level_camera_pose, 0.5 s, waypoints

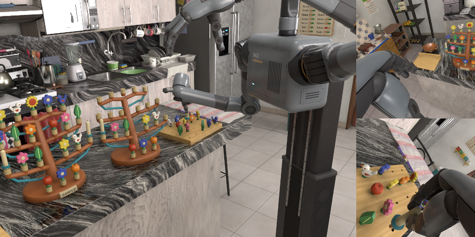R 30 558 1657, 13 99 9, 19 -11 97, 2, tips 16 32 124, 25 59 126, 6 44 67, -13 42 60. L 35 102 755, -10 94 33, 99 7 11, 96, tips 17 13 122, 29 -106 123, 6 -107 125, -18 -107 121. Base. Camera 743, -1 35 94, 100 3 0
R507640664513599509519489597002t500500500i500500500m500500500r500500500 L509525439490594533599507511096t500500500i500500500m500500500r500500500 B500500500

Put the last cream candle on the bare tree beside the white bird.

R488620653513599509519489597000t502507498i499493498 L509526439490594533599507511096
